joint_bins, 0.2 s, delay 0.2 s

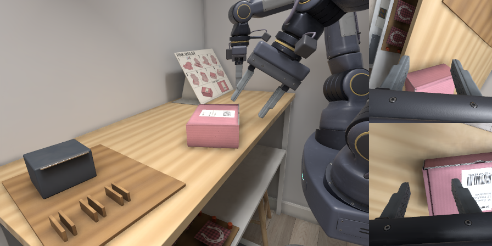R joints -24 14 -1 97 -19 77 18, 403 -137 166, 0 0 -100, -19 98 0, 60. L joints -26 -22 9 133 -41 60 -32, 309 194 170, 53 9 -85, 83 15 53, 60. Torso joints 436. Base. Camera 227 693 303, 42 -85 -33, -91 -42 -6

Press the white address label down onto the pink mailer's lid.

139 119 121 124 127 134 107 139 128 128 128 128 128 128 128 139 128 128 128 128
